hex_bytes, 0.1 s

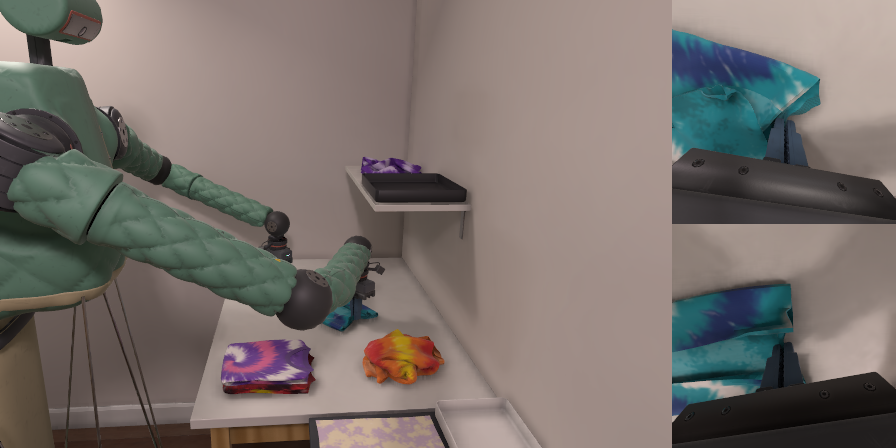R 73 669 1338, 0 100 0, 69 0 -72, 3. L -196 669 1608, 0 100 0, -70 0 72, 3. Base. Camera 1472, 1 27 96, 100 -2 0

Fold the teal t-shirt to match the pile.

81F8197FC7FB7FC791FFF8877E080480080078FF28800800800
